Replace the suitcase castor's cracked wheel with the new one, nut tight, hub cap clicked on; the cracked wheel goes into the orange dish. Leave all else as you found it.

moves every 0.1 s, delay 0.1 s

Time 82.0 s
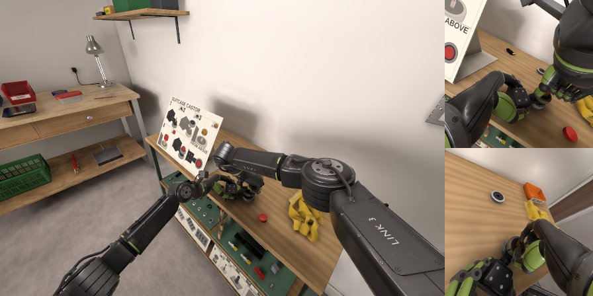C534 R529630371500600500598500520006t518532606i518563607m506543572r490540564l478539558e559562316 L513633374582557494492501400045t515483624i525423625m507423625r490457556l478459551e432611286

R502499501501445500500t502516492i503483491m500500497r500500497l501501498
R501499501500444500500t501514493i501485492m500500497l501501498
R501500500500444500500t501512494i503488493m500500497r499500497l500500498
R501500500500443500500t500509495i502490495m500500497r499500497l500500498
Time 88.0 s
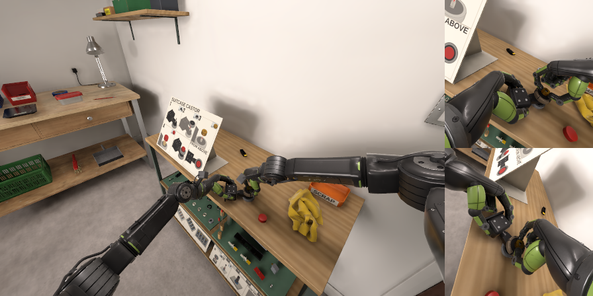C534 R530631371501600500464501593007t517532606i521565608m507543567r491540560l479540554e595551307 L512633374582557494492501400045t515483624i525423625m507423625r490457556l478459551e432611286

R499499500500548500500t500499500
R499498500500554500500
R499499500500557500500t500500499
R499499499500557499500t500499500i499500500m500500503r500500502l500500502
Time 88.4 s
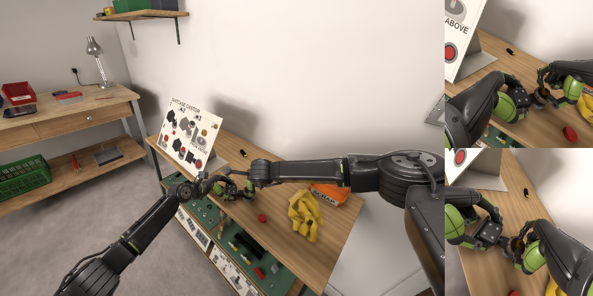C534 R530631371500600499523501597010t517530607i521566608m507543568r491540560l479540554e586553311 L512634374582557494492501400045t515483624i525423625m507423625r490457556l478459551e432611286

R499499499500557499500t500498500i498500500m500500504l500499504
R498499499499557499500t501500500i497497500m500500506r499500506l500499505
R498500498499554499500t501505498i498496498m500500503r499500504
R499500498499550499500t502514495i501489495m500500499r500501501l501500500
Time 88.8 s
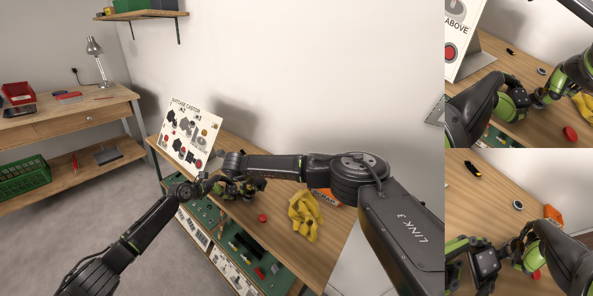C534 R529630371500600500592500540010t517529606i518565608m507543573r490540564l478539559e561560316 L512634374582557494492501400045t515483624i525423625m507423625r490457556l478459551e432611286

R500499498500530500500t500502499i500497499m500500501r500500501l501500500
R500499499500492500500t501508497i501492497m500500499r500500499l500500498
R502499500500462500500t502515493i502485493m500500497r500500497l500500497
R502498500500449500500t502517492i503483491m500500497r500500497l501500497
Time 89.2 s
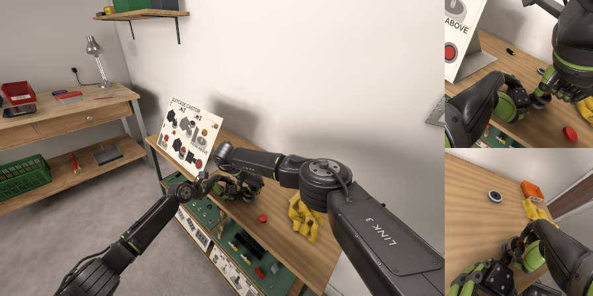C534 R529630371500600500599500514006t517532606i518563607m507543573r490540565l479539559e557562316 L513634374582557494492501400045t516483624i525423625m507423625r490457556l478459551e433611286

R502498500501445500500m500500497r500500497l501501497
R501499501501444500500t501514493i502486493m500500497r500500497l501501498
R500499501500444500500t503511494i498489494m500500497l500501498
R500499500500444500500t504508496i497492496m500500497r500500497l500500498
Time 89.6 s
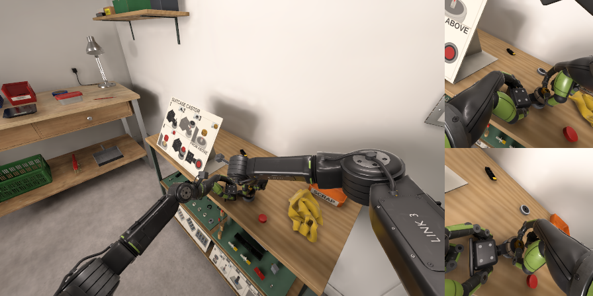C534 R530631371501600500560499580005t515533606i522561607m507543569r490540561l479540555e577555314 L512634374582557495492501400045t516482624i525423625m507423625r490457556l478459551e432611286

R501499499500445500500t502506498i500494498
R500499499501451501500t499502499i501498499m500500501r500500501l500500501
R499499499500457501500t497499500i502500500e517488491
R499500499500473501500t498496501i502502499
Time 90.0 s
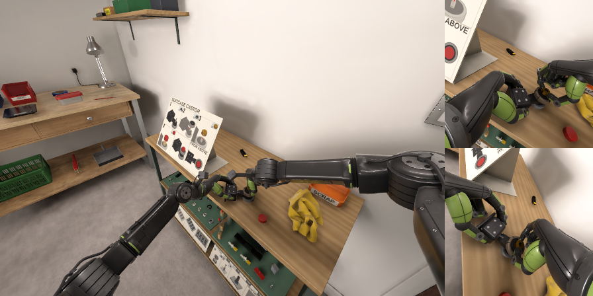C534 R530631371501600500485500599006t517532606i518563608m507543566r490540559l479540553e593552308 L512634374582557494492501400045t515483624i525423625m507423625r490457556l478459551e432611286

R500500500500507501500t499496500e501508500
R500500499500535500500
R500499500500550500500t500500499i501500500
R499499500500555500500
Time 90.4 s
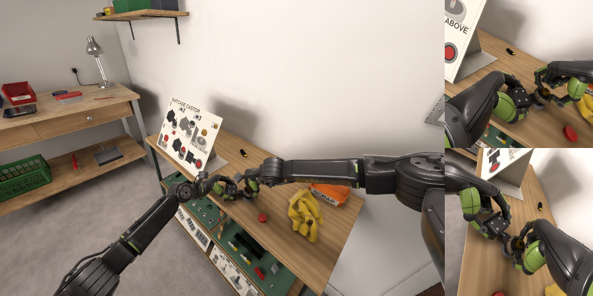C534 R530631371500600500485500599011t515529606i520566607m507543568r490540561l479540555e593553308 L512634374582557494492501400045t515483624i525423625m507423625r490457556l478459551e432611286

R499499500500557500500
R498499500500557499500t501500500i499500500m500500502r500500502l500500501
R498499499499557499500t501499501i498501500m500500504l501499502
R499500498499557499500t502503501i497496500m500500506r500500505l500499505
